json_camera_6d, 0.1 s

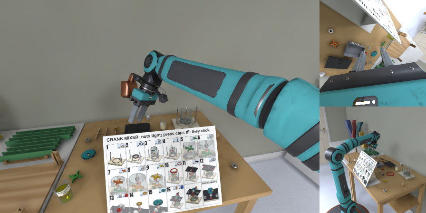R -96 50 572, -40 88 25, -47 4 -88, 42. Base. Camera 1393, -1 -88 -47
{"arm": {"position": [-0.096, 0.050, 0.572], "rotation": [0.785, 0.472, -0.402, -0.474, 0.040, -0.880], "gripper": 0.042}, "base": [0.000, 0.000, 0.000]}

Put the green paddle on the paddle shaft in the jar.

{"arm": {"position": [-0.164, 0.073, 0.594], "rotation": [0.511, 0.564, -0.649, -0.785, -0.001, -0.619], "gripper": 0.042}, "base": [0.000, 0.000, 0.000]}
